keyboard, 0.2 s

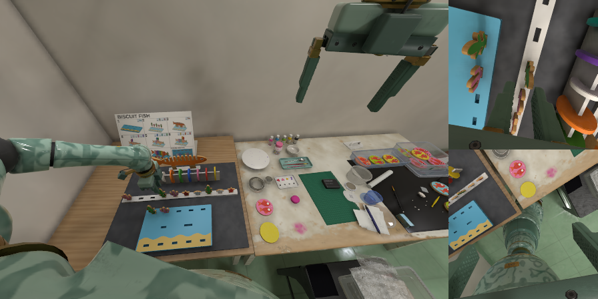R 199 126 249, 0 100 0, 96 0 -26, 110. L -299 596 345, 1 100 -1, -8 1 100, 21. Base. Camera 720, 0 72 70, 100 0 0

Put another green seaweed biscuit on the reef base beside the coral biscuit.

L> a2 f3 w6
